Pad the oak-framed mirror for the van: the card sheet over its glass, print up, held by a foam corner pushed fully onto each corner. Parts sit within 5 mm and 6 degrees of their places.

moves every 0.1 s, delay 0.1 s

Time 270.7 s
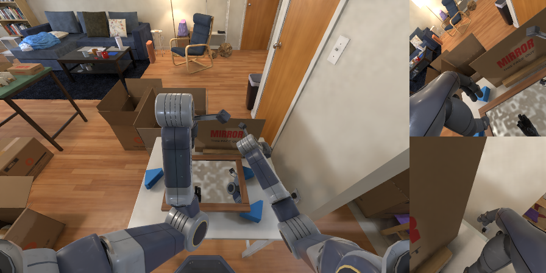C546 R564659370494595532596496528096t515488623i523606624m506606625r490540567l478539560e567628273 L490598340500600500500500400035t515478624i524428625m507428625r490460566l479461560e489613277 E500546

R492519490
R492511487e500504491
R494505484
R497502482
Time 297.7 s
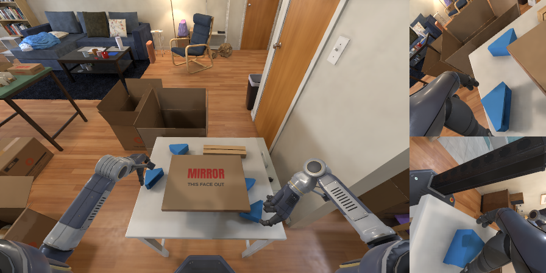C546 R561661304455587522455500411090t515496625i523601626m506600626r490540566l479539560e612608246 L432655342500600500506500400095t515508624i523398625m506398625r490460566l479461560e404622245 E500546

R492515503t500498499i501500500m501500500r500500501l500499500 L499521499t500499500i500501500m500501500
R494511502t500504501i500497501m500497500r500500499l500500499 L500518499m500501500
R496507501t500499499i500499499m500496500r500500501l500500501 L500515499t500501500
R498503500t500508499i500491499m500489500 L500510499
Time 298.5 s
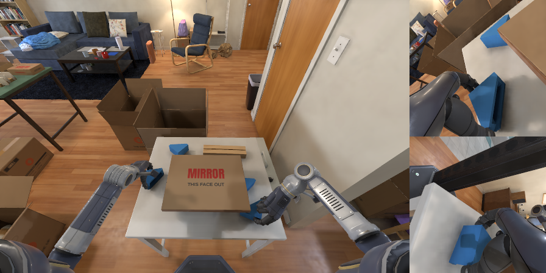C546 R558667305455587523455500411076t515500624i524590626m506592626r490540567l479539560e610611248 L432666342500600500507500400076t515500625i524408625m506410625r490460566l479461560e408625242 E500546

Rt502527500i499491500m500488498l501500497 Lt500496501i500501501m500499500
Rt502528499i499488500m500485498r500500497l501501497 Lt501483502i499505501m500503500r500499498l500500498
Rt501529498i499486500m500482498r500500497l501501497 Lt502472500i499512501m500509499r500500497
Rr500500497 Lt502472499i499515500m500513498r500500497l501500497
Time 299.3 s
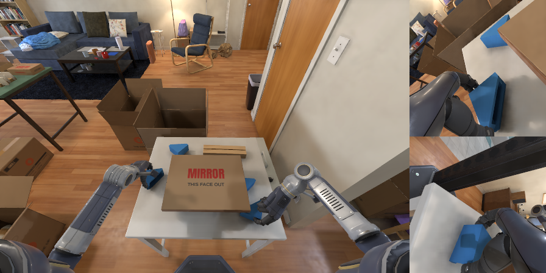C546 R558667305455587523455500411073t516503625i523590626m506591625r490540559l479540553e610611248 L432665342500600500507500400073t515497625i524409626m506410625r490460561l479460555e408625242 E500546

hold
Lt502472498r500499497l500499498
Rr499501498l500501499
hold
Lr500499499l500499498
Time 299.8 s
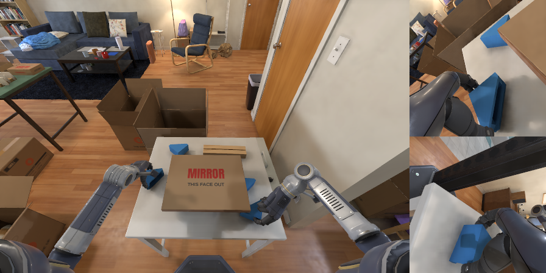C546 R558667305455587523455500411073t516503625i523590626m506591625r490541556l478542551e610611248 L432665342500600500507500400073t515497625i524409626m506410625r490459557l478459552e408625242 E500546

R501498499r500502499
R503496499 L500499499
R508494499 L500495499r499498499
R513493499 L500490499
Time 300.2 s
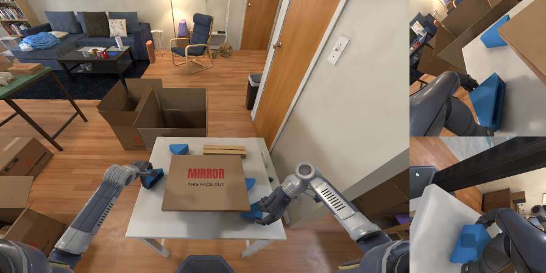C546 R560665305455587523455500411073t516503625i523590626m506591625r490543556l478542551e611610247 L432665341500600500507500400073t515497625i524409626m506410625r490458556l478458551e408624242 E500546

R517489499 L500480500e492494506
R519483499 L501470502501501500500e488491512
R514475498500499500500 L505465508501502500500e486489522
R507468497500497500500e511485502 L510465517500503500500e486485534
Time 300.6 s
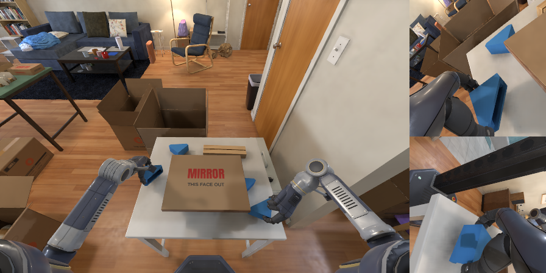C546 R567660305456587523455500411073t516503625i523590626m506591625r490543556l478542551e613607246 L433655343500600501506501400072t515497625i524409626m506410625r490457556l478458551e405622244 E500546

R498468492500493500500e515477506 L515472529500506500500e488481545
R489472487500488500500e514476509 L520482539500508500500e494479550
R482483483500484500500e511478514 L524493542500509500500e501481549
R478495481500482500500e506484517 L524501540501509500500e507484542
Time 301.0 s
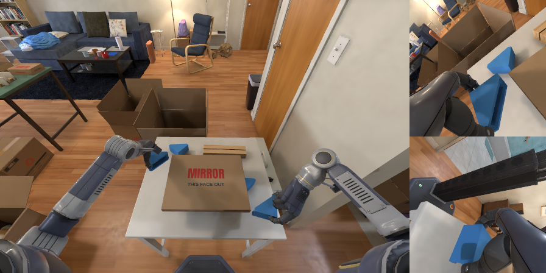C546 R565647301453587517468501405072t516503625i523590626m506591625r490543556l478542551e619599248 L440645357500600500496500400072t515497625i524409626m506410625r490457556l478458551e400614263 E500546

R481504485500484501500e500495516 L519506530501507500500
R485508490499489501500 L514507519501504500500
R491507495499494500500 L508506508
R496504499 L503504500501501500500
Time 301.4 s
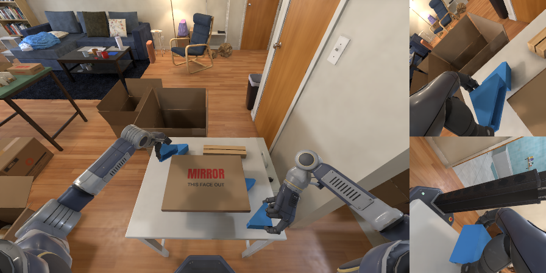C546 R557649295450587505488500401072t516503625i523590626m506591625r490543556l478542551e619596255 L449647369500600500487500401072t515497625i524409626m506410625r490457556l478458551e403609277 E500546

L501503498
R499500499
hold
hold
hold
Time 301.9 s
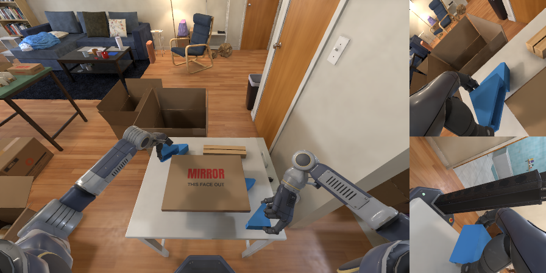C546 R556650295450587505488500401072t516503625i523590626m506591625r490543556l478542551e619596255 L449648369500600500486500401072t515497625i524409626m506410625r490457556l478458551e404610277 E500546

hold
L499499498
hold
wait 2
R499500500501499501500 L499500499500498499500
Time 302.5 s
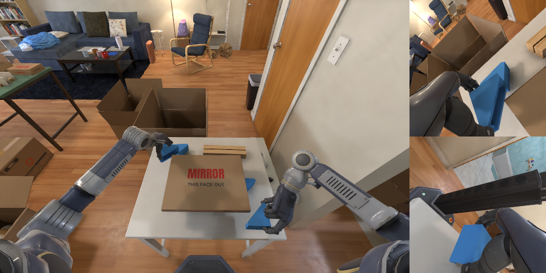C546 R556649295450587505488500401072t516503625i523590626m506591625r490543556l478542551e619596255 L449648369500600500486500401072t515497625i524409626m506410625r490457556l478458551e404610277 E500546

R497500501 L500500499500497498500
R493500502500499501500 L501500499500496497500
R489500503500498501500 L503500498500495497500
R486500505500499500500 L507500496
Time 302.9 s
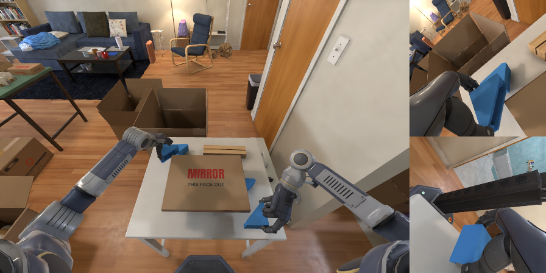C546 R554650296449586505490500400072t516503625i523590626m506591625r490543556l478542551e618597257 L449649369503600500491501400072t515497625i524409626m506410625r490457556l478458551e404611276 E500546

R485500505 L510499495501498499500
R486500505 L513500494
R487499504 L514500493500500500500
R490499503 L513499494
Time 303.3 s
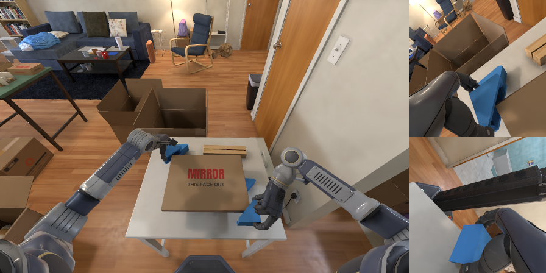C546 R547650299449586504491500400073t516503625i524590626m506591625r490543556l478542551e615599263 L455649366504600501494501400072t515497625i524409626m506410625r490457556l478458551e407613276 E500546

R493500502t500522499i500490500m500487499e498499508 L511499494
Rt500507500i500497500m500496500 L509500495
Rt499499500i500501500m500501500 L506500496t502479499i499511500m499510499
R499499500t499498500i500502500m500502500 L503499497t501493500i500504500m500503500
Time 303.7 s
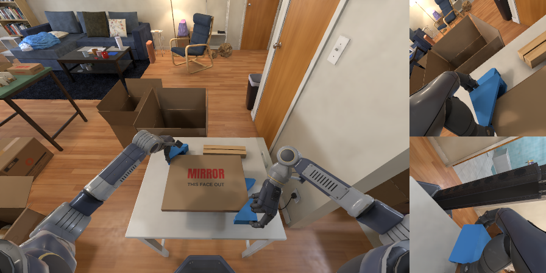C546 R546650300449586505491500400074t517502625i524591625m506592625r490543556l478542551e615598264 L459649365504600501494501400072t515497625i524409626m506410625r490457556l478458551e408614276 E500546

Rt499497500i500503500m500503500 Lt500501500i500499500m500499500
Rt498497500i500504500m500504500 Lt500502500i500498500m500498500
Rt497492500i500507500m500506500r500498504l501498502 Lt500503500i500497500m500497500
Rt497491499m500505500r500499504l500499503 Lt500503501i500496500m500496500
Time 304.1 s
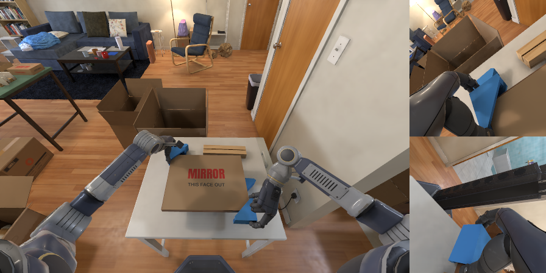C546 R546650300449586505491500400082t517499625i524596626m506596625r490543556l478542551e615598264 L459649364504600501494501400077t515500625i523407626m506408625r490457556l478458551e408614276 E500546

Rt497493499r500498507l500498505 Lt500506500i500494500m500492500r500502504l500501504
Rt499499500r500500504l500499504 Lt500505499i500495500r500501503l500501503
Rr500500503l500500502 Lt500504499i500497500r500502506l501502505
R500500500t500502501r500500502l500500502 Lt500501500r500501504l500500503
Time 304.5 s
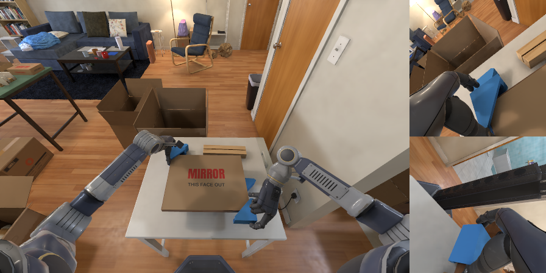C546 R546650300449586505491500400094t515491624i524600625m507600626r490541563l478539557e615598265 L459649364504600501494501400090t515506625i524401626m506400625r490458559l478460554e408614276 E500546

R500500501r500500502 Lr500500504l500500503
R499499504r500500502 L500500498r500500502
R499499507l501500501 L500500497r500500502l501500502
R500500510r500499501l501500501 L499500494r500500502
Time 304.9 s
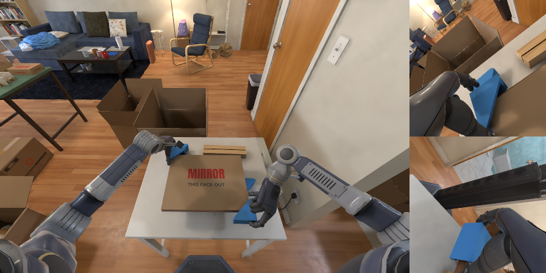C546 R545650302449586505491500400092t515493625i524600625m507600626r490541565l478539558e614598266 L459649364504600501494501400091t515507625i524400626m506400625r490459564l478460558e408614276 E500546

R500500511 L500499491r500500502e497501495
R499499510l500500501 L500499488r500501501l500501501e496501494
R499499509 L499499486r500501501
R499499506 L500499487
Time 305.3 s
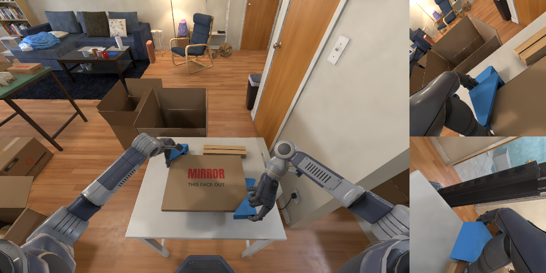C546 R545650307449586505491500400092t515493625i524600625m507600625r490540566l479539559e613598270 L459648359504600501494501400091t514506625i524400626m506400625r490460566l478461559e407615272 E500546

R500500503 L500499489
R501499499 L500500492
R502497497 L500500495l501500500
R504491496 L500499498
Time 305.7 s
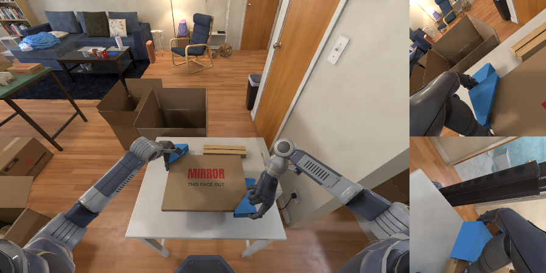C546 R546649308449586505491500400093t515493624i524600625m507601625r490540566l479539560e613597271 L459648356504600501494501400092t514506625i524399625m506400625r490460566l478461559e407616270 E500546

R505485495 L499497501
R506480496501504499500e508491493 L499492502
R506478498502509498500e510490489 L499487503
R504480502503519497500e510494481 L500481506500503500500
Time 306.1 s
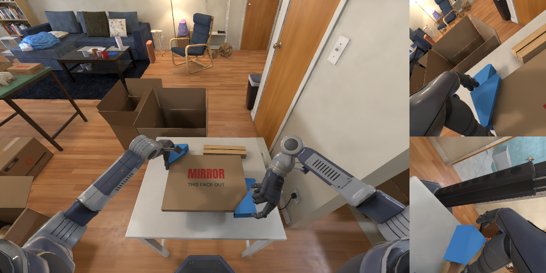C546 R548642306450587508486501401093t515493624i524600625m507601625r490540566l479539560e615595268 L459646357504600501494501400092t515506625i524400626m506400625r490460566l479461559e407616271 E500546

R501484506505528495500t500503500i500496500m500496500e510498474 L502478510500507500500t501503499i500497500m500498500
R500489508506533492500t500511500i500488500m500488500e508500473 L505482516500513501500
R499493510505536491500t500511500i500489500m500488500e506501476 L508487523500519501500m500498500
R498496512504537490500t500510500i500489500m500488500e504500483 L511493530500524501500t500501500
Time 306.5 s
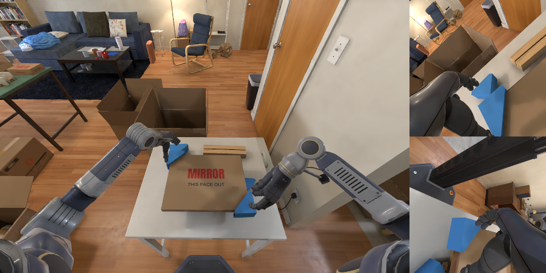C546 R549636312472589536441513421073t515502625i524590626m506590625r490540566l479539560e620594256 L461638365503600500475500403096t515509624i524397625m506398625r490460566l479461559e404607281 E500546

R498498512503538490500t500510500i500489500m500488500e502498491 L512499534501528501500
R498498512502538490500t500510500i500489500m500488500 L513505534501529501500
R497499513501537490500t500509500i500488500m500488500 L512509532501527501500
R497499514500537489500t500509500i500495500m500494500 L510514526502522500500
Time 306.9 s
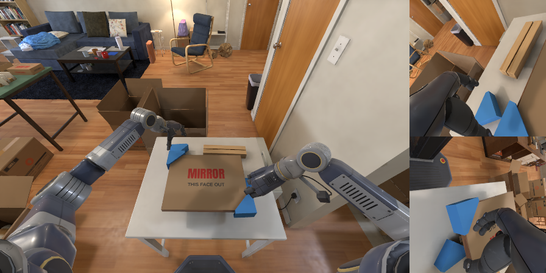C546 R550636318511589543410528465046t515514625i524576626m506575626r490540566l479539560e621592255 L467639380500600499437499422096t515510624i524397625m506397625r490460566l479461559e411598295 E500546

R498500514498538490500t500510500i500494500m500494500 L507518519502517500500
R498500514496538491500t500502499i500496499m500497499 L503518510501510500500
R498499516495538491500t501510498i499491499m500492498r500500498l500500498 L501514503500504500500
R499500517494538491500t500503500i500498500m500498500r499500500l501500500 L500508500
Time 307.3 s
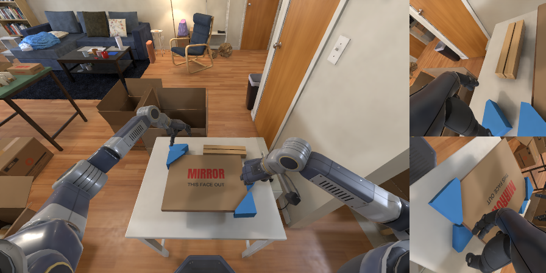C546 R551636323541587526409540510034t515521624i524569625m506570625r490540566l478539560e618591266 L469646385500600500425500434096t515509624i524397625m506397625r490460566l479461559e417597299 E500546

R499502517493538491500t501512498i499496499m500495499r500500499l501500499 L500502499501500500500
R500502517492538492500t499499501i500503501m500503501r500500501l500500501
R501502517492538494500e476496532
R502502517491537496500t499495501e479496526
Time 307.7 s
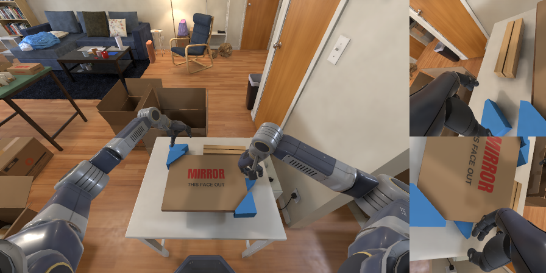C546 R552636330556582486434554552024t515528624i523567625m506567625r490540565l479539559e608590285 L469647386500600500424500434096t515509624i524397625m506397625r490460566l479461559e418598299 E500546

R504502517490537498500i500501500e480499521
R505502517489537500500e482501517
R505503517489537501500e483501514
R505503516490537501500e485500512
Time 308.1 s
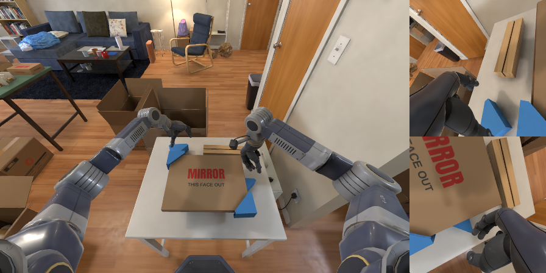C546 R553638337533573441477567570030t515525624i523569626m506569625r490540566l478539559e598590295 L469647386500600500425500434096t515509624i524397625m506397625r490460566l479461559e418598299 E500546

R506503515490537501500e486500511
R507504515490537502500e488502508
R507507514490537504500e491503505
R507512512492535505500
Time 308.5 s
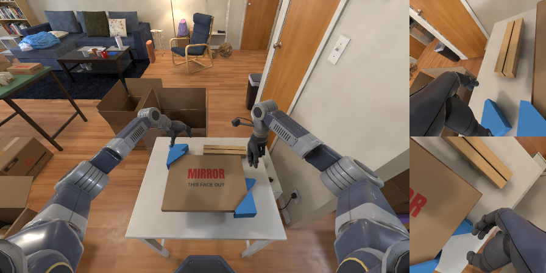C546 R554639344490562422513579561030t515525624i523569626m506569625r490540566l478539559e593590298 L469647385500600500425500434096t515509624i524397625m506397625r490460566l479461559e418598299 E500546

R506516510494532505500
R504522507495524505500
R503527504497516504500
R501525501499509502500
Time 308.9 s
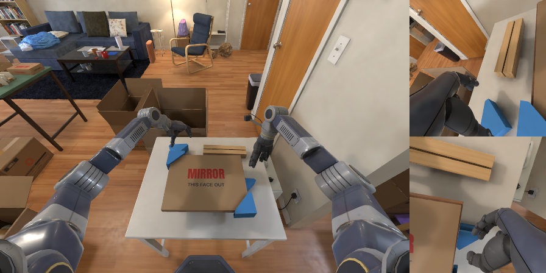C546 R554647348458554427527584547030t515525624i523569626m506569625r490540566l478539559e591594297 L469647385500600500425500434096t515509624i524397625m506397625r490460566l479461559e418598299 E500546

R500519500
R500510500
hold
hold
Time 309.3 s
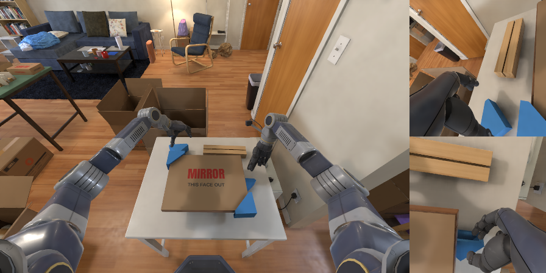C546 R555654348454553429528585545030t515525624i523569626m506569625r490540566l478539559e590598296 L469647385500600500425500434096t515509624i524397625m506397625r490460566l479461559e418598299 E500546

R500499498
hold
R500500498 L500500499t500499500i500501500m500501500
R500505498 L500504499
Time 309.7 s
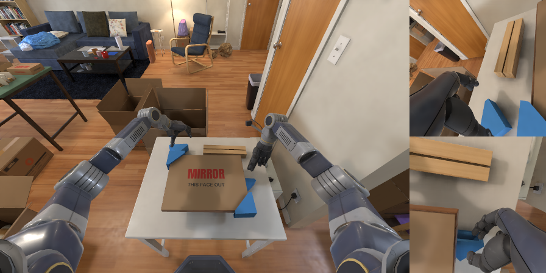C546 R555654348454553429528585545030t515525624i523569626m506569625r490540566l478539559e590598296 L469647386500600500425500434096t515509624i524398625m506397625r490460566l479461559e418598299 E500546

R499511496 L500510499
R499519493500501499500 L500518499500501500500
R498523490e498507496 L500523499t500498500i500501500
R496519488 L500524498i500502500m500501500
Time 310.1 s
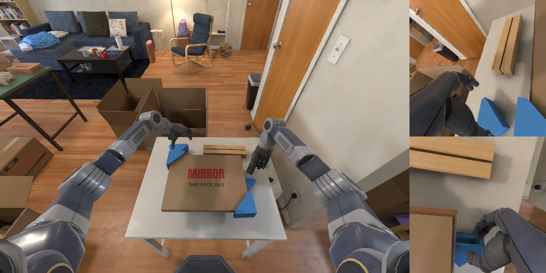C546 R554662346454553429529585544030t515525624i523569626m506569625r490540566l478539559e589601294 L469655386500600500424500435094t515508624i524398625m506398625r490460566l479461559e420600298 E500546

R494511487 L500521498
R491505485 L500518499m500501500
R491501485 L500514499
R493499488 L500509499500500500500
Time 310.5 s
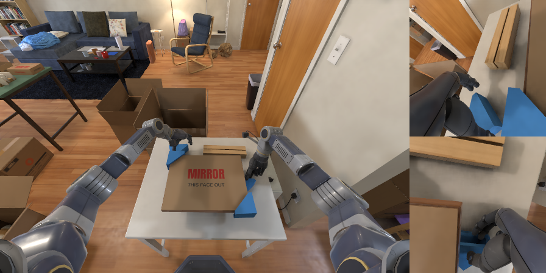C546 R551666341454554429529584545030t515525624i523569626m506569625r490540566l478539559e590604291 L470663386500600500424500435091t515506624i524400625m506399625r490460566l479461559e423602298 E500546

R495499491t500505500i500494500m500496500 L500506499t500494500i500505500m500504500
Rt500506500m500495500 Lt500487500i500513500m500512500
Ri500493500m500495500 Lt500487500i500512500m500512500
Rt500505500i500493500m500495500 Lt500493500i500511500m500512500
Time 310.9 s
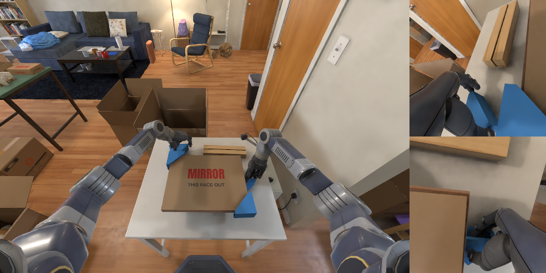C546 R550666338454553429529584545019t515530624i523563626m506564625r490540566l478539559e591606288 L470666386500600500424500435072t516497624i523412625m506407625r490460566l479461559e424603298 E500546

R499499499t500504500i500493500m500495500 Lt499500500i500505500m500499500
Rt500504500m500495500 Lt499492500i500501500m500502500
Rt500501500i500497499m500499500 Lt500479500i500505500m500507500r500500498l500500498
Rt501512496i499493497m500496498r500500499l501500499 Lt502470497i499510499m500514498r500500497
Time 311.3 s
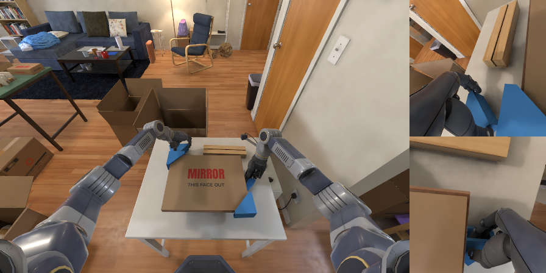C546 R549666338454553429529585545013t515531625i524558626m506560626r490540566l478539559e591606288 L470666386500600500424500435069t515495624i523416625m506406625r490460566l479461559e424603298 E500546

Rt502523491i498489495m499492495r500500497l501500497 Lt502470496i499511499m500519498r500500497l501500497
Rt503528488i497486494m499488494 Lt501472496i499509499m500524497r500500497
Ri497485494r500500497l501500497 Lt500473496i500506499m500527497r500500497l501499498
R500500499500500500500t503526489r500500497 Lm500523498r500500497l500500498
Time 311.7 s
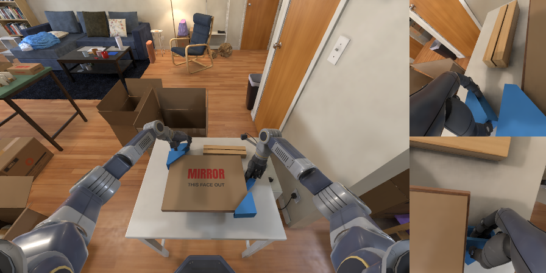C546 R549666338454553429529585544009t515534624i523558625m506559624r490540563l479539557e591606288 L470666386500600500424500435058t517489624i522429624m506403625r490460562l479461556e424603298 E500546

Rt503526489l500500498 Lt499476496i500499500m500521498r500500497l500500498
Rr500500497l500500498 Lt499479497i500497501m500520499r500499497l500500498
Lt499481498i500496501m501519499r500499497l500499498
Rr500501497l500501498 Lt498484498l500499498
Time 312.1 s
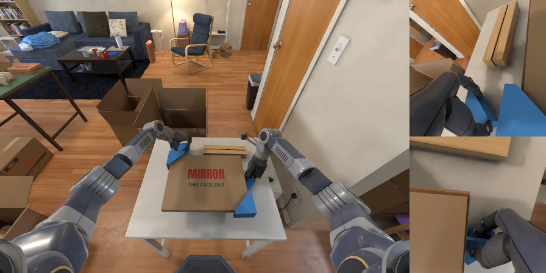C546 R549666338454553429529585544009t515534624i523558626m506559625r490540559l479540554e591606288 L470666386500600500424500435059t516489625i523427625m505402625r490459558l479460553e424603298 E500546

Lt498485498m501518499r500499498
Lm500520499l500499499
Ri497484494r500501499l500501498 Lt500481498i500501500m500523498r500499499
Lt500479498i500502500m500523498r500498499
Lt500477497
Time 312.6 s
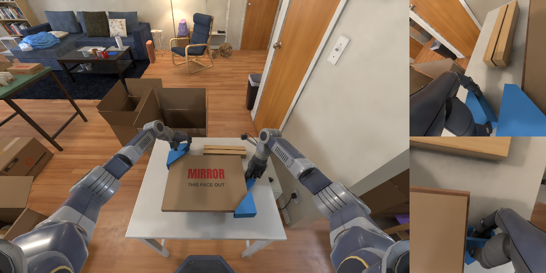C546 R549666338454553429529585544009t515534624i523558626m506559625r490541557l478541551e591606288 L470666386500600500424500435060t515491624i523427625m506404625r490458556l478459551e424603298 E500546

R502499500r499501499
R506499501 Lm500522498
R511498503 L500495498t500479497m500520498r499500500
R516498505 L500489498
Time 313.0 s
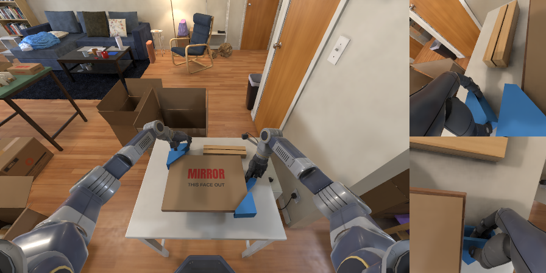C546 R551666339454553429529585544009t515534624i523557626m506558624r490542556l478541551e592606288 L470665386500600500424500435059t515490624i523428625m506404625r490457556l478459551e424603298 E500546

R518499506 L499478499t500480498i500499500m500519499e492491503
R516500505 L499467499t500481498m500518499e489487504
R511500503t503525490i498486494m499491496r500501500 L500456499t500482499e489484505
R506501502t502519493i499490496m500493497 L500448498i500499500m500519499e489482506
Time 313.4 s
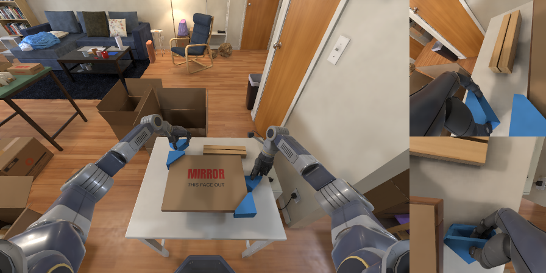C546 R559666341454553429529585544008t515534624i523557626m506558624r490542556l478541551e592604290 L470651386500600500424500435060t515490624i523427625m506403625r490457556l478459551e419598299 E500546

Rt501507498i500496499m500498499 L499447491500502500500t500481498m500521498e486483503
R501499499t500499500i500501500m500501500r500499500 L497452483500504500500t500477497i500502500m500523498e484486499
Rt500498500i499502500m500502500 L494463470499507500500t500474496i500504499m500524497e480494491
Rt500498500i499503500m500503500 L493474458499510500500m500525497e477502483
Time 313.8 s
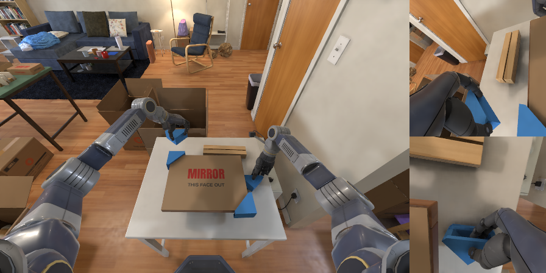C546 R560666342454553429529585544012t515532624i523559626m506560625r490542556l478541551e592603290 L469632380500600501421500438059t515490625i523428625m506404625r490457556l478459551e413594298 E500546

Rt500497500i499504500m500504500 L492486448499513500500i500501500m500522498e476510476
Rt500491500i500510500m500508500r500500503l500500503 L490494441499515500500t500477497i500499500m501521498e477514471
R499500499t500493500r500499504l500499503 L490498438499515499500t500479497i500498500m501520498e479516467
Rt500496500i501505499r500499507l501498506 L491499439499515499500t500481497i500498500e482516466
